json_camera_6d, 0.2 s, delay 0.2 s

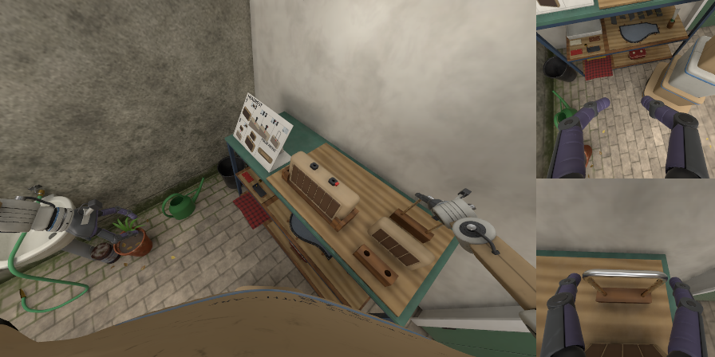R 644 113 679, 58 7 81, 60 63 -49, 126, tips 0 -74 146, 0 74 147. L -441 150 582, 50 29 81, 47 70 -54, 45, tips 0 31 146, 0 -31 146. Base. Head 2 52. Camera 1588, 0 -61 -79
{"right": {"position": [0.644, 0.113, 0.679], "rotation": [0.550, -0.769, -0.325, 0.598, 0.634, -0.489], "gripper": 0.126, "thumb": [0.000, -0.074, 0.146], "index": [0.000, 0.074, 0.147]}, "left": {"position": [-0.441, 0.150, 0.582], "rotation": [0.725, -0.653, -0.219, 0.468, 0.701, -0.538], "gripper": 0.045, "thumb": [0.000, 0.031, 0.146], "index": [0.000, -0.031, 0.146]}, "base": [0.000, 0.000, 0.000], "head": [0.034, 0.908]}

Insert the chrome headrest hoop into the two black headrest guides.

{"right": {"position": [0.648, 0.114, 0.685], "rotation": [0.546, -0.772, -0.327, 0.602, 0.632, -0.487], "gripper": 0.126, "thumb": [0.000, -0.074, 0.146], "index": [0.000, 0.074, 0.147]}, "left": {"position": [-0.441, 0.150, 0.582], "rotation": [0.725, -0.653, -0.220, 0.468, 0.701, -0.538], "gripper": 0.046, "thumb": [0.000, 0.031, 0.145], "index": [0.000, -0.031, 0.146]}, "base": [0.000, 0.000, 0.000], "head": [0.031, 0.906]}
